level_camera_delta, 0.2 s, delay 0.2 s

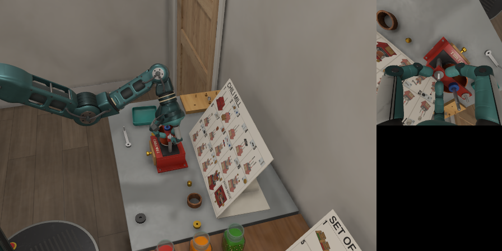R -41 882 910, 0 100 1, -51 0 86, 28, tips 0 -23 136, 19 11 136, -19 11 136. Base. Camera 1025, 2 67 74, 100 -3 0

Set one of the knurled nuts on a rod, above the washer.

R500479500500500500499t500500500i500500500m500500500 B500500500
